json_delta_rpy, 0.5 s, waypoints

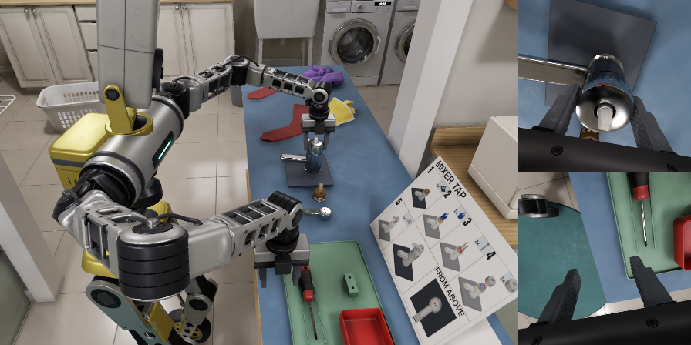R 406 -157 181, 1 0 -100, 97 25 1, 58. L 448 478 116, 0 0 -100, 98 21 0, 58. Base. Camera 456 -671 882, -14 77 -62, 98 18 0

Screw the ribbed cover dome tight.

{"right": {"rotation": {"roll": 0.0, "pitch": 0.0, "yaw": -0.1}}, "left": {"position": {"x": 0.9, "y": 0.4, "z": -0.1}, "rotation": {"roll": 0.1, "pitch": -0.5, "yaw": -67.1}, "grip": 0.43}}
